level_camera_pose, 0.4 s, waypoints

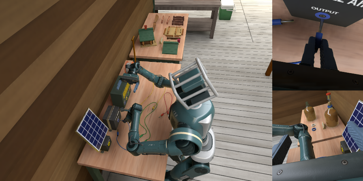R -150 904 958, -30 16 -94, -95 0 30, 110. L -200 1242 958, -52 84 14, 27 1 96, 12. Base. Camera 1298, -6 69 72, 100 9 0
R463726490470516406405500530110 L450811489448584514527501596012 B500500500

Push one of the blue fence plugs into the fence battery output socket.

L447812490448584514527501596000
